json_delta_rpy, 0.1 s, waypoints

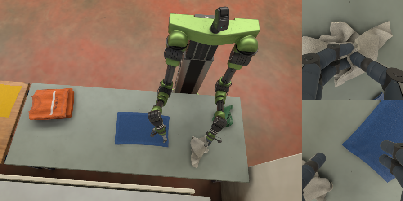R 584 -276 1042, 17 0 -98, -69 -71 -12, 80, tips 0 -49 146, 12 48 147, -12 47 147. L 589 107 936, 35 -4 -93, 74 -60 31, 0, tips 0 4 141, 12 -7 144, -12 -6 144. Base. Camera 980 -332 2599, -40 -2 -91, -8 100 2

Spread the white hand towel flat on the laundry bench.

{"right": {"position": {"x": -0.4, "y": -0.7, "z": 0.3}, "grip": 0.64, "thumb": {"thumb_x": 0.0, "thumb_y": -0.3, "thumb_z": 0.0}, "index": {"index_x": 0.0, "index_y": 0.4, "index_z": 0.0}, "middle": {"middle_x": 0.0, "middle_y": 0.4, "middle_z": 0.0}}, "left": {"position": {"x": -1.8, "y": -2.2, "z": 38.0}, "rotation": {"roll": 3.6, "pitch": -1.1, "yaw": -2.4}, "thumb": {"thumb_x": 0.0, "thumb_y": -14.8, "thumb_z": -8.1}, "index": {"index_x": 0.0, "index_y": 14.7, "index_z": -7.1}, "middle": {"middle_x": 0.0, "middle_y": 13.5, "middle_z": -6.4}}, "base": {"forward": 0.1, "left": 0.1, "turn_left": 0.0}}
